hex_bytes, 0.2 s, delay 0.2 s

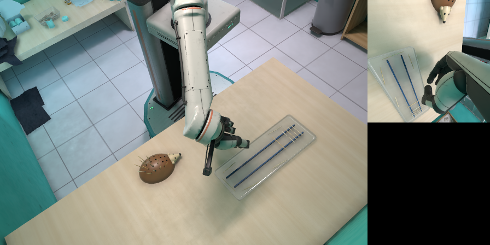R 90 875 475, 78 62 11, -58 64 50, 0, tips 24 52 155, 26 81 156, 9 61 105, -14 57 94, -30 55 84. Base. Camera 954, -9 83 55, 99 11 0

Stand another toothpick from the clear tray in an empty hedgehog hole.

7D07BA8996C97F7698FEE800800800800800800800800800800800800800800800800800800
